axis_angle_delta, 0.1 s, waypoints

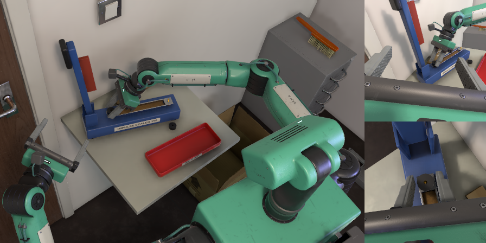R 685 105 92, 16 56 -81, 96 -26 1, 36. L 527 314 293, 67 -74 -7, -72 -62 -31, 110. Base. Camera -93 466 1216, 45 -40 -80, -53 -84 12

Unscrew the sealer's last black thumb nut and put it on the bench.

right position: 0.0 0.0 0.0; rotation: 0.01 0.00 -1.00 28.7; gripper: 3.7
left position: 0.0 0.0 0.0; rotation: 0.91 0.42 0.03 0.1
base: 0.0 0.0 0.0
